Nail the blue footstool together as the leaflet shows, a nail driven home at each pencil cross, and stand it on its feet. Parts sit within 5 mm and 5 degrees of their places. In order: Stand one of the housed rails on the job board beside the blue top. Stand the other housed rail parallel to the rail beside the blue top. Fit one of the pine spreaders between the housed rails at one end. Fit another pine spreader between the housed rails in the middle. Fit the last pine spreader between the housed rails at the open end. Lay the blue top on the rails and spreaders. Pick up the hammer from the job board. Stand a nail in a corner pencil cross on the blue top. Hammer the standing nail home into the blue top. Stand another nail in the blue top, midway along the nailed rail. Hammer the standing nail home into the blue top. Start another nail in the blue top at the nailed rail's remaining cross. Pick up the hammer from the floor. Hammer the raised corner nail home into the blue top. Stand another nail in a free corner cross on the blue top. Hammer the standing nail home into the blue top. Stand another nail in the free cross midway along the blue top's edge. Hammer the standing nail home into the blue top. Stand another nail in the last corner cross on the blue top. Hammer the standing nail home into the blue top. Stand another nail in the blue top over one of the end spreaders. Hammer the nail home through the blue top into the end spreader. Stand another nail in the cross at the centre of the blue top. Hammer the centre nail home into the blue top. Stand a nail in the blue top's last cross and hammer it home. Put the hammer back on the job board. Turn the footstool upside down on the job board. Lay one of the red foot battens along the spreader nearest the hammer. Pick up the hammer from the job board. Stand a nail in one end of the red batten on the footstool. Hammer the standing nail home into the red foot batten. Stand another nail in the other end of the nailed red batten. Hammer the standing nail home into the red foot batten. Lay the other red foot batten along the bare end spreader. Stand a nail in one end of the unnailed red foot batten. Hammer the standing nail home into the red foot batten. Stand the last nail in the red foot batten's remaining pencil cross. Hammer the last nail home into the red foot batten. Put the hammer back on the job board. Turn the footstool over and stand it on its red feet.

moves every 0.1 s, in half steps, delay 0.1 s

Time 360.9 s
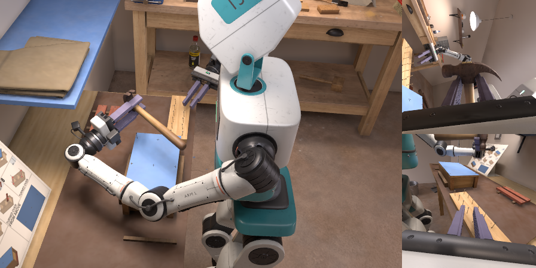C542 R504770590449535421416500555023e579685628 L467725532567475570482403482032e485744444

L503550503484498497500e504506492
L496374482540498506500e497500499
L497474499510500497500e500502500
L510652518449502497500e499498504
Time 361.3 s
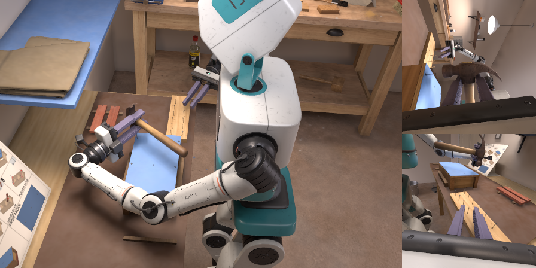C542 R504770590449535421416500555023e579685629 L467729533566478571482403486032e485744443

L502540499491500497500e504506499
L495374483541500504500e499500498
L496474499508500498500e501502497
L512652517447502498500e501498502
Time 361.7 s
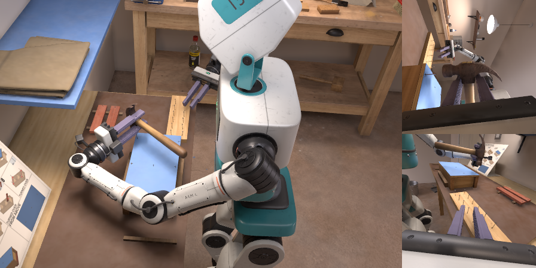C542 R504770591449535421416500555023e579685629 L467729533567478571482403486032e485744443

L502540499491500497500e506504498
L495372483542498506500e499500498
L496474499508500498500e501502497
L511654515447502498500e499498503
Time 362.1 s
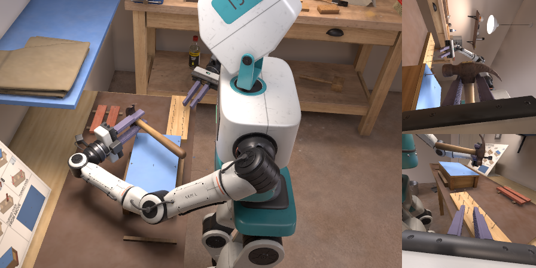C542 R504770590449535421416500555023e579685629 L467729533566478571482403486032e485744443

L502542499488500495500e504506499
L492370482545498503500
L495472497510498499500
L510654518447500498500e499498498
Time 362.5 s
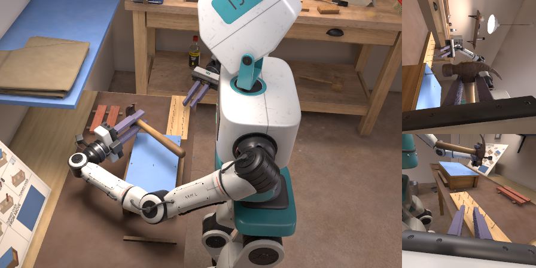C542 R504770590449535421416500555023e579685629 L467729533567477571482403486030e485744443

L503540501489500497500e501500496
L493370483542500506500e496494499
L496472499508500499500e499500498
L511654515447502498500e501500502
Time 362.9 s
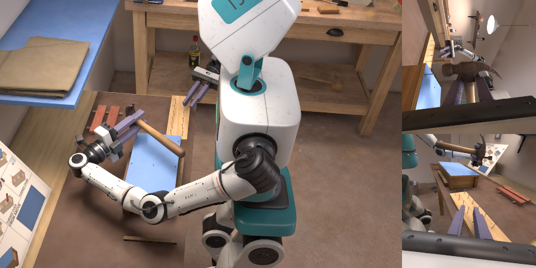C542 R504770590449535421416500555023e579685629 L467729533567478571482403486031e485744443

L502542499488500495500e504506499
L493370483544498505500e498498501
L496472499510500499500e499500498
L512654517447502498500e501498502
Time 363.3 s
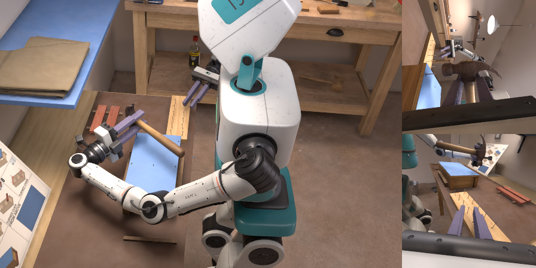C542 R504770590449535421416500555023e579685629 L467729533566478571482403486030e484743443

L502542499489500497500e506506498
L495370483542498506500e499498498
L496472499508500499500e499500496
L512656517447502498500e499498503
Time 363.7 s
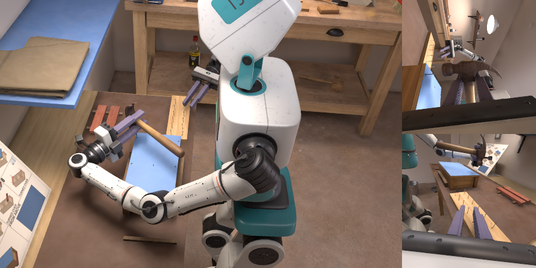C542 R504770590449535421416500555023e579685629 L467729533566478571482403486030e485743443

L502544499488500495500e504506499
L495370483544498505500e500500500
L496472499508500499500e499500498
L510654518447502498500e499496503
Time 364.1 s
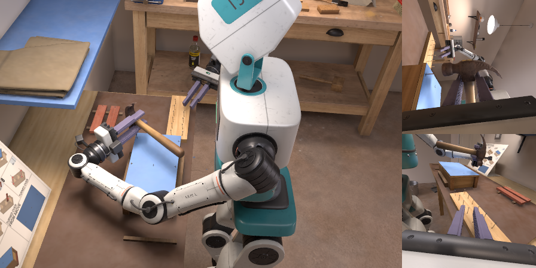C542 R504770590449535421416500555023e579685629 L467729533566478571482403486030e485743443

L502542499491500497500
L494368481544500505500
L495472497508500499500
L510654518447500498500e499498498
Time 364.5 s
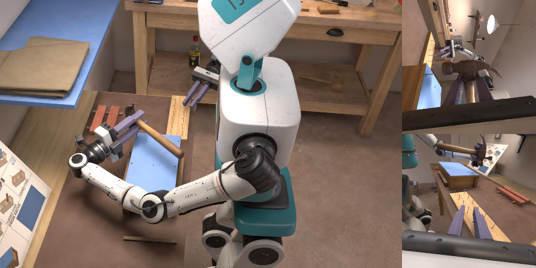C542 R504770590449535421416500555023e579685629 L467729533567478571482403487030e485744444

L503542501491498497500e504504492
L493354479547498510500e494494495
L492388482530502522500
L506532492478502536500
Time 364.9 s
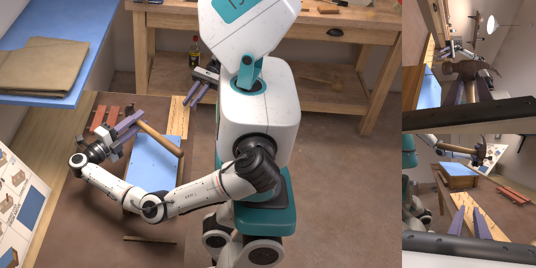C542 R504770590449535421416500555023e579685629 L467727532567478571485402484030e483742442

L503574497470498524500
L499528498
L500502500
L500498500
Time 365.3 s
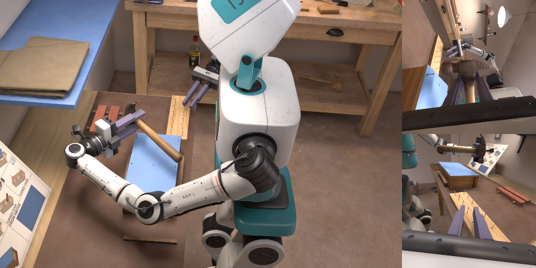C542 R504770590449535421416500555023e579685629 L467737532568500573500400500030e483741439

L503486495506500505500
L516432470528500529500
L529374445551500555500
L532362435567500571500e499496450
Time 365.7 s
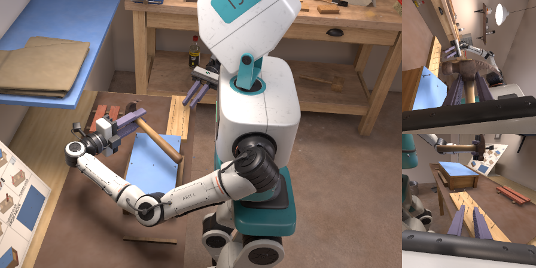C542 R504770591449535421416500555023e579685629 L469728528568500573515402486030e483742433

L529384445575502577500
L522406457578502580500
L520416464579502582500
L515442474557500560500
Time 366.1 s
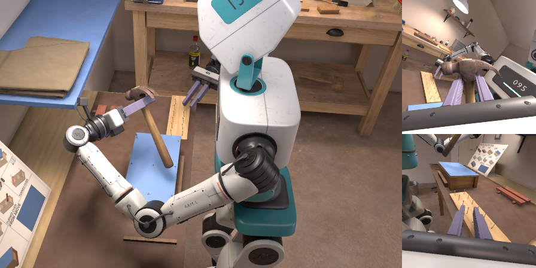C542 R504770590449535421416500555023e579685628 L475704516568500573563448442030e483741431

L507474487527500525511
L501494497
hold
hold
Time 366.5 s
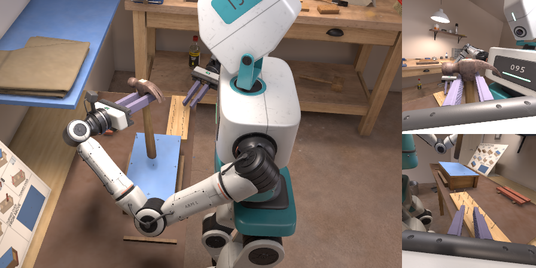C542 R504770590449535421416500555023e579685628 L476699514568500573570473434030e483741432

hold
hold
L500498500500500500460
L500498500500500500460
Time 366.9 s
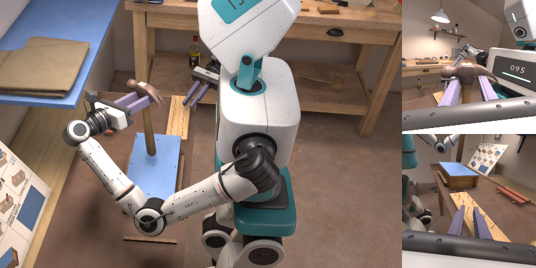C542 R504770590449535421416500555023e579685628 L476698514568500573570473434041e483741431

L500498500500500500460
hold
hold
L502498499500500500467
hold
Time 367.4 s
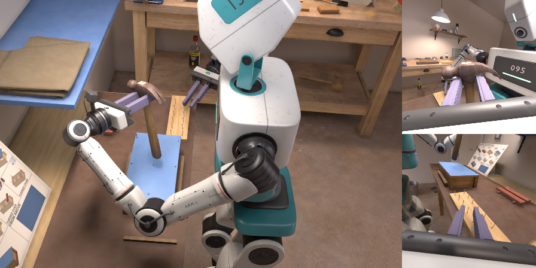C542 R504770590449535421416500555023e579685628 L476699514568500573570472434033e483741431

L497518509481500479500
L488550523449500445500
L482576535427500422500
L478586543423500417500
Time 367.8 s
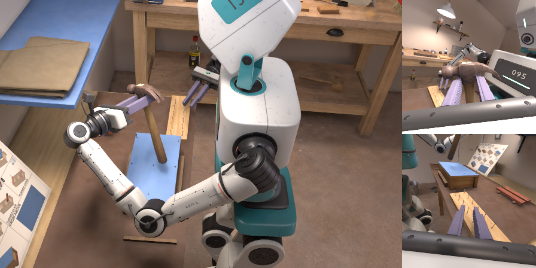C542 R504770590449535421416500555023e579685628 L475706517568500573558439446033e483742430

L473610553425500421500e499496515
L467640567428500424500e496496539
L471628560443500440500e495496552
L487568531469498470500
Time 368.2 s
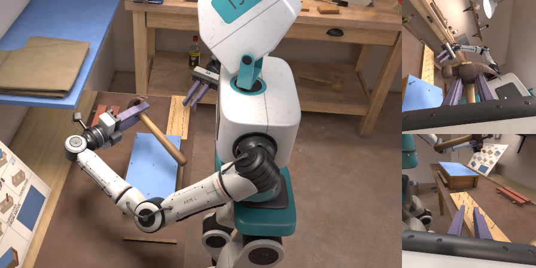C542 R504770590449535421416500555023e579685628 L468733530569499573507400493033e483741438

hold
L501496497
hold
hold
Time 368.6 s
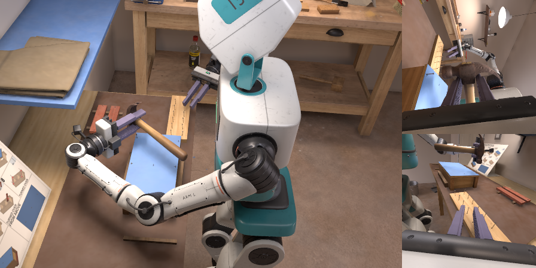C542 R504770590449535421416500555023e579685628 L468737532568500574500400501033e483741439

hold
hold
L500496500
hold
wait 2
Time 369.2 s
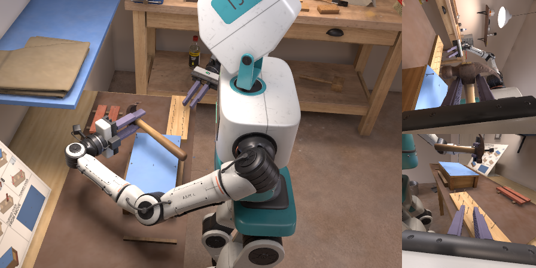C542 R504770590449535421416500555023e579685628 L467737532568500573500400500033e483741439

L499438496528504483500
L496386493553504469500
L496416495539502477500
L501494502505500490500
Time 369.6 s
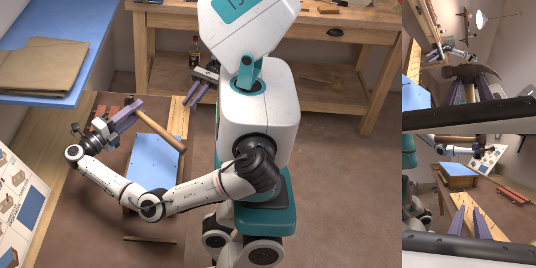C542 R504770590449535421416500555023e579685628 L467722531567473569485404476033e485743444

L508640518454500494500e503506491
L511730528424500493500e503504495
L501548504485500499500e501502497
L497372484540500506500e497498499
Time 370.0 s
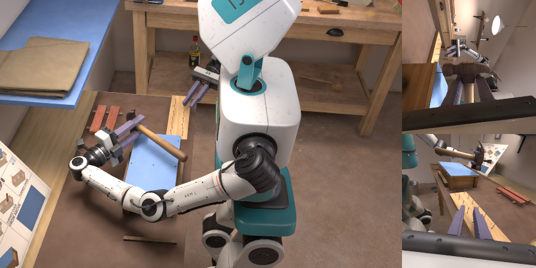C542 R504769590449535421416500555023e579685629 L468744534567489573483401501033e485744443

L497472497508500499500e501502497
L509652516449502497500e502498506
L503540501491500497500e502504499
L493370483544498505500e499500498
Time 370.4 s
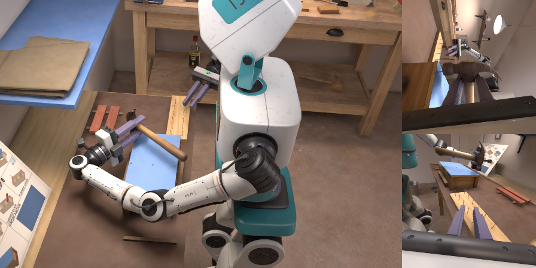C542 R504769590449535421416500555023e579685629 L468744534567489573483402501031e485744443

L495472497510500499500e501502497
L511652515447502498500e499498504
L503540501490500495500e504506499
L493372485542498506500e499498498
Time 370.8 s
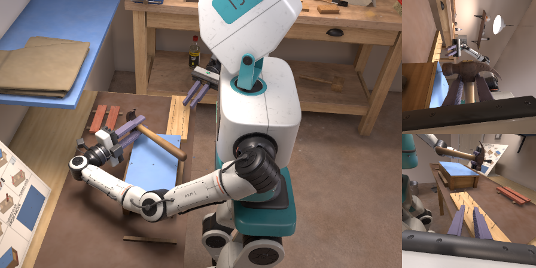C542 R504769590449535421416500555023e579685628 L468744534567488573483402500030e485744443

L496472499508500499500e499500498
L511652515447502498500e499498504
L502542499490500495500e504506499
L493372483542498506500e499498496
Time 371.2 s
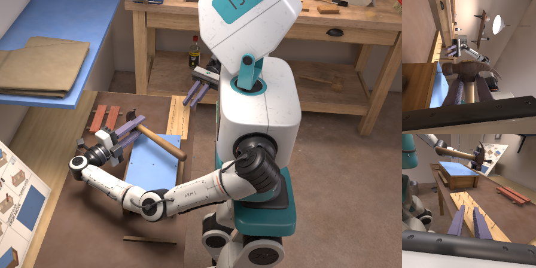C542 R504769590449535421416500555023e579685629 L468744534567488573482402500031e485744443

L496474499506500500500e501500496
L511654515447502498500e499498504
L503540501491500497500e504506499
L495372485542498506500e499500496
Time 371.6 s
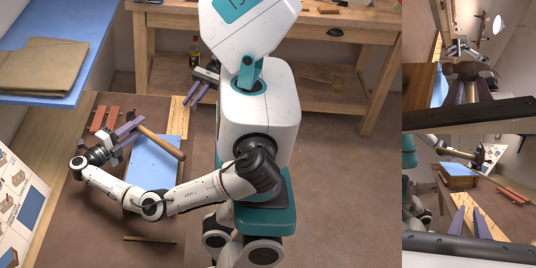C542 R504769590449535421416500555023e579685628 L468744533567488573483402500030e485744443

L496474499506500500500e501500496
L511654515447502498500e499498504
L502542499490500495500e504506501
L493370485542498506500e499498498
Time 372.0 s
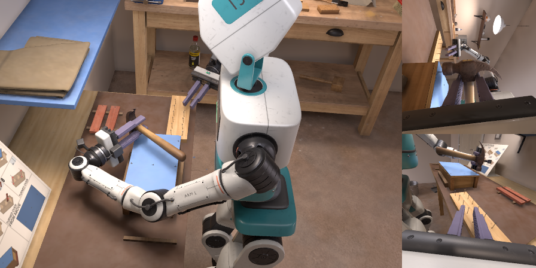C542 R504769590449535421416500555023e579685628 L468744533567488573482402500030e485744443

L496472501506500500500e499500496
L511654515447502498500e499498503
L502544499490500495500e504506499
L495372483542498506500e497500499
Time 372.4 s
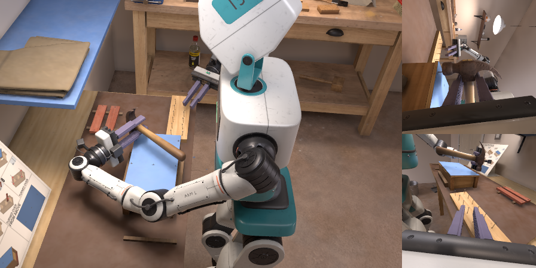C542 R504769590449535421416500555023e579685628 L468744534567488573482402500030e485744443

L496472499506500500500e501500497
L511654515447502498500e499498504
L503542501491500497500e504506499
Re494496502 L493370485544498505500e499500498
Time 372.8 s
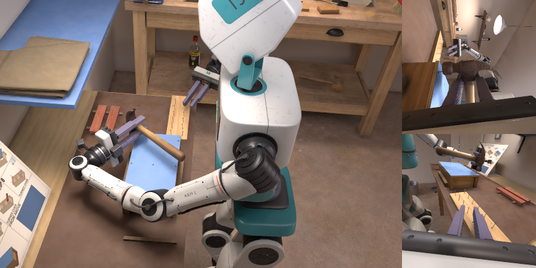C542 R504769590449535421416500555023e579685628 L468744534567489573483402501030e485744443

L496472499508500499500e501500497
L511654515447502498500e499498504
L502542499489500497500e504506499
L495370483544498505500e497500499
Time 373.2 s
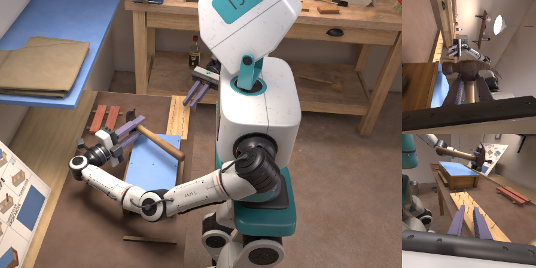C542 R504769590449535421416500555023e579684629 L468744534567489573483401501030e485744443

L496472499508500499500e501500497
L511654515447502498500e499498504
L502542499491500497500e504504499
L492356482547498508500e497496497
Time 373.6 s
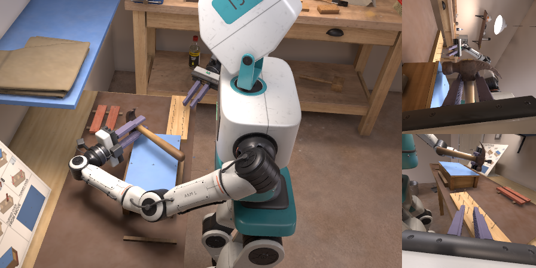C542 R504769590449535421416500555023e579684629 L468744534567489573483401501030e485744443

L493384483529500520500e487484485
L505522494477500534500e481474473
L502566499469498522500
L500526500
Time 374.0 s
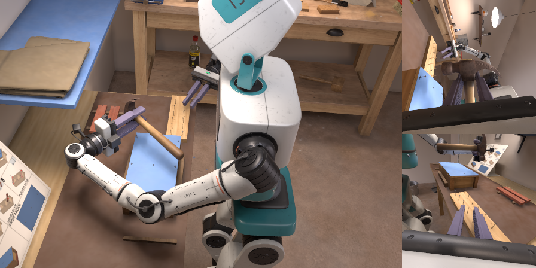C542 R504770590449535421416500555023e579684629 L467737532568499573499400499030e483741439

hold
hold
L513432469528500529500
L529368440556500558500
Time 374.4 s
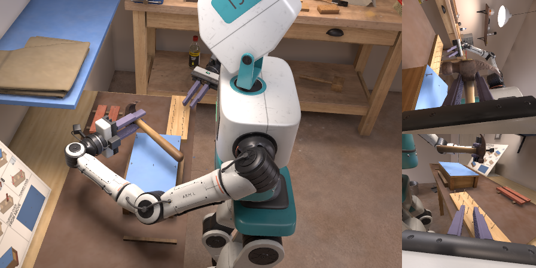C542 R504770591449535421416500555023e579684629 L468732530568499573508401492030e483741437

L535358432568500575500
L529384445575502579500
L522404457578502580500e496496495
L520416462578502580500e496496501
